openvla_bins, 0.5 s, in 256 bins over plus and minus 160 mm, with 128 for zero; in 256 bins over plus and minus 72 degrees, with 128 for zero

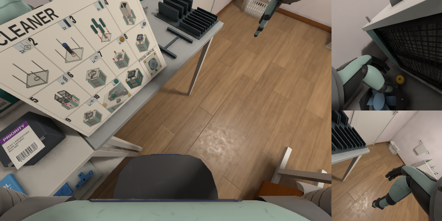R 322 -286 388, 0 41 91, 54 -77 34, 69, tips 12 -2 104, 18 80 105, 3 80 105. L -431 -316 496, 17 27 95, 51 80 -32, 38, tips 13 -14 104, 18 -64 105, 3 -65 105. Base. Head 0 52. Camera 405, 0 -37 -93

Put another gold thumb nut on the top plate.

128 128 128 128 128 128 217 128 128 128 128 128 128 128 128 128 134 135 161 128 128 128 121 128 128 128 128 128 128 128 128 128 128 128 128 128 128
